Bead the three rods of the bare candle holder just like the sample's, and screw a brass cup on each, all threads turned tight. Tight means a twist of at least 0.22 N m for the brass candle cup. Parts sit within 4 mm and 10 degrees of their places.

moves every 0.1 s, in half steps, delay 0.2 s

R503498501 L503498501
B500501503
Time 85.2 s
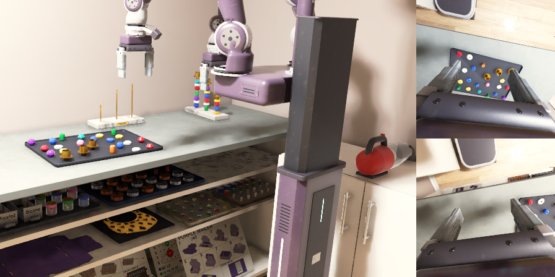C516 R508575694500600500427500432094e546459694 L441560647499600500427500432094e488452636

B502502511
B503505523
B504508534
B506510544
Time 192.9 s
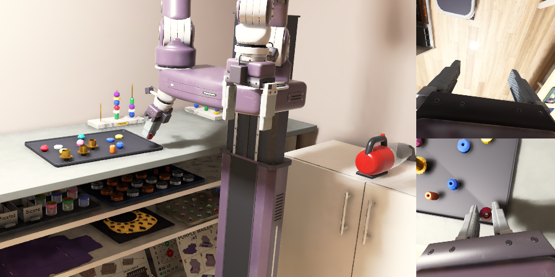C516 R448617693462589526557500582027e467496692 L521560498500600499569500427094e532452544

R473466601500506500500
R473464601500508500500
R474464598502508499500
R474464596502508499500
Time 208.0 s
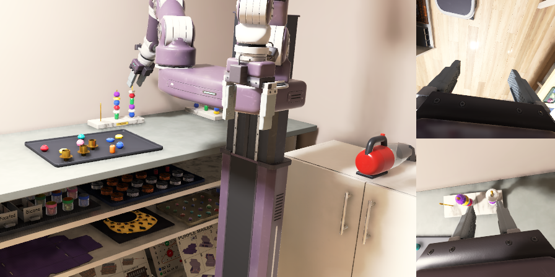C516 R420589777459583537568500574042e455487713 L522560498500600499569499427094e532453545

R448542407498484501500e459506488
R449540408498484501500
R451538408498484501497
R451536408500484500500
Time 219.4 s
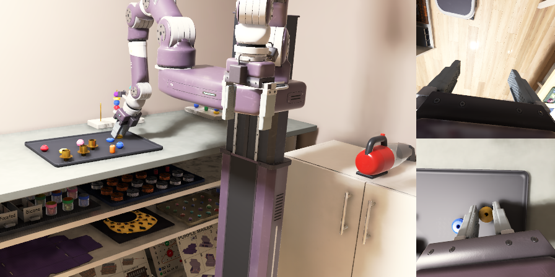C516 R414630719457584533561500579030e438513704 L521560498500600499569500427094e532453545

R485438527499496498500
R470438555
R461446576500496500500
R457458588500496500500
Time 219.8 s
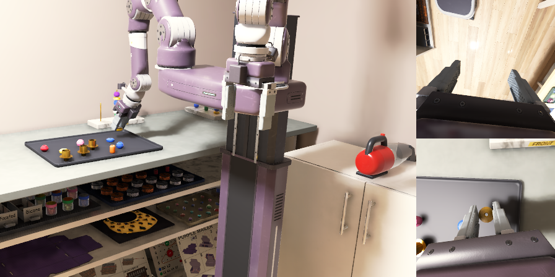C516 R412619724457584533560500580030e439500703 L521560498500600499569500427094e532453545

R454462591500496500500
R453462589500496500500
R453462589501496502500
R455462587503496501500
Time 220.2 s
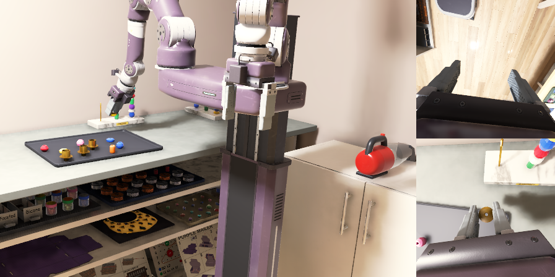C516 R402610743456584531557501582030e439496706 L521560498500600499569500427094e532453545

R464468572
R476476553
R488484529
hold
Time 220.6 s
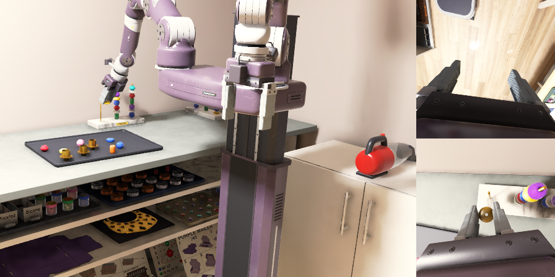C516 R393603760455584530555500583030e438497710 L521559498500600499569500427094e532453545

R499496498
hold
R501498497500498500500
R501498497
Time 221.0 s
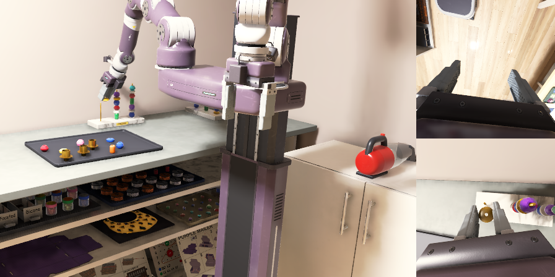C516 R392602763455584530556500583030e438497710 L521560498500600499569500427094e532453545

R493500503
R478502511
R474504515
R479508513
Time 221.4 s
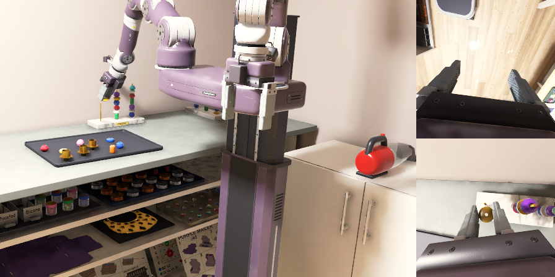C516 R391602763455584530555500584030e437498710 L521560498500600499569500427094e532453545

R488512507
R495516504
R500524500
R503538497
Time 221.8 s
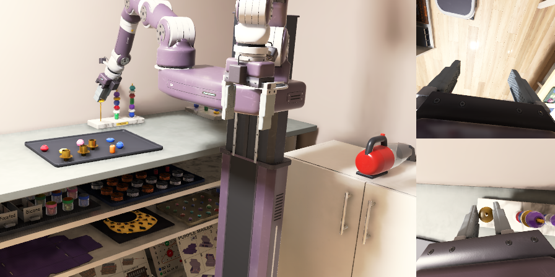C516 R386605766455584530555500584030e435503711 L521559498500600499569499427094e532453545

R500548500
R500542500
R500526500
R502510499
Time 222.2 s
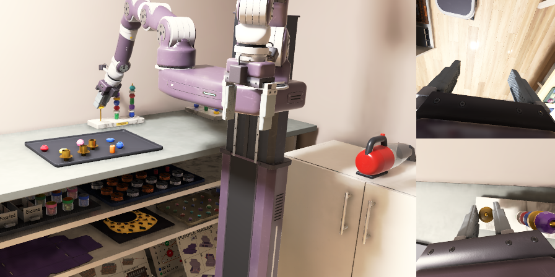C516 R386614766455584529555500584030e434511713 L521559498500600499569500427094e532453545

hold
hold
hold
R501498497500500500512
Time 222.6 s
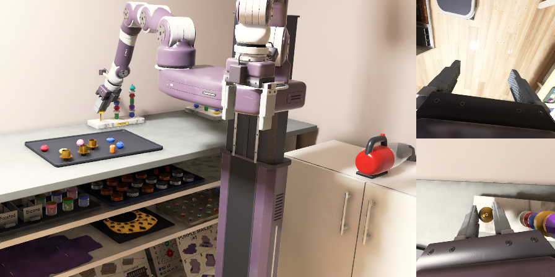C516 R386616766454584530555500584030e434513713 L521560498500600499569500427094e532453545

hold
hold
hold
R509488494
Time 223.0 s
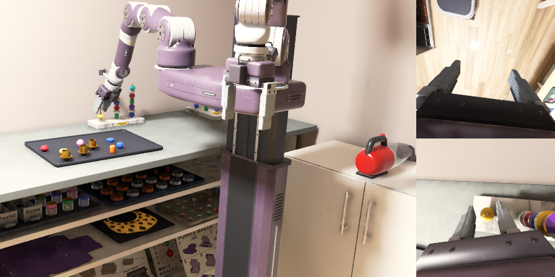C516 R386616766454584530555500584042e434512713 L521559498500600499569499427094e532453545

R524472484
R541458467500498500500
R553452445500496500500
R555464427500494500500
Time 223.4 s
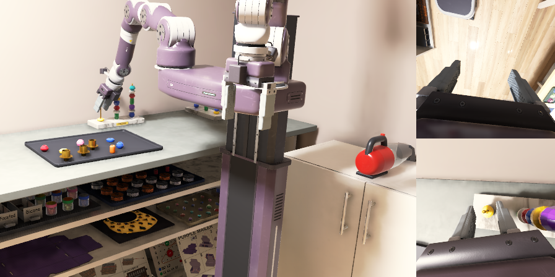C516 R390612764454584530555500584042e437505712 L521559498500600499569499427094e532453545

R546490409498492501500
R537512397497492499500e506478478
R534520394497492499500e497490482
R532522397498492501497
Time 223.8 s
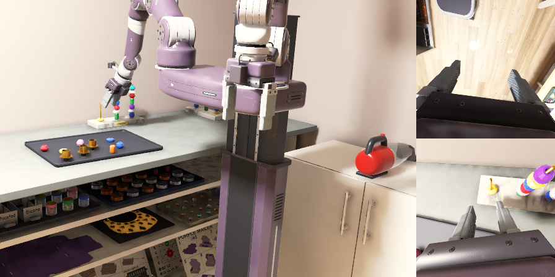C516 R401607747453583528551500586042e441495706 L521560498500600499569499427094e532453545

R532522397498494501500
R532520397500494500500
R534522396500492500500
R533522399498492501500
